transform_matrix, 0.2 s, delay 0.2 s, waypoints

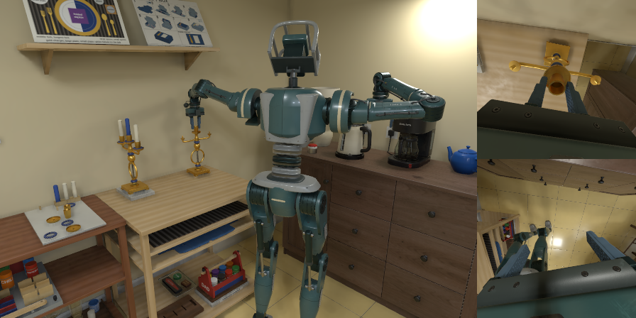R 299 -335 409, 0 0 -100, 0 -100 0, 110. L 327 734 312, 0 0 -100, 89 -46 0, 36. Base. Camera -1353 -444 696, 85 44 -28, 46 -89 -2
right matrix: 1.000 0.001 0.001 0.299 0.001 -1.000 0.004 -0.335 0.001 -0.004 -1.000 0.409; gripper: 0.110
left matrix: 0.461 0.888 0.003 0.327 0.888 -0.461 0.000 0.734 0.002 0.003 -1.000 0.312; gripper: 0.036
base: 0.000 0.000 0.000

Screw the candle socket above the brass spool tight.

right matrix: 1.000 -0.001 -0.001 0.300 -0.001 -1.000 0.000 -0.335 -0.001 0.000 -1.000 0.409
left matrix: -0.401 0.916 0.007 0.327 0.916 0.401 -0.002 0.735 -0.005 0.005 -1.000 0.313
